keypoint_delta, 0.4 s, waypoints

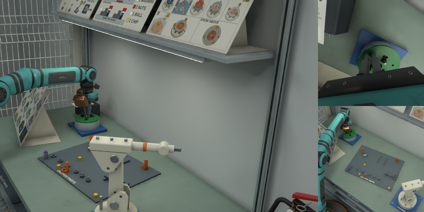R -367 720 1910, 0 100 0, 96 0 -28, 9. Base. Camera 797, 1 33 94, 100 -4 0

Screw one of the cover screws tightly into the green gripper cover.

R501499500508501499491501501 B500500500
